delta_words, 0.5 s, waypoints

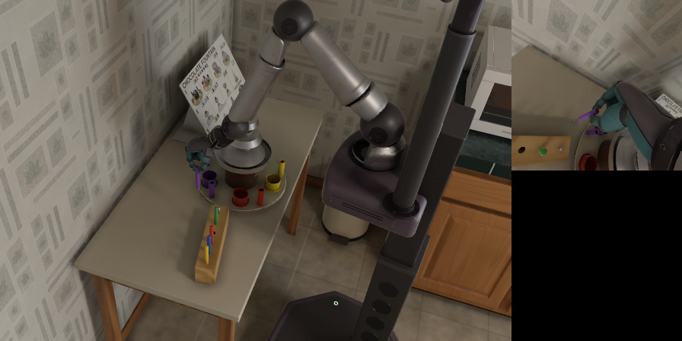R -103 1157 1273, -1 100 1, -89 -1 46, 1, tips 15 36 125, 16 57 126, 7 45 62, -10 42 56, -22 42 51. Base. Camera 1398, 4 67 74, 100 -7 0

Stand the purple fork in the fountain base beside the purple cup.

R right 40 down 2 away 104 tipaway 1 tipleft 1 close 1t501511496i502488496m500499501r500499501l500500500 B500500500
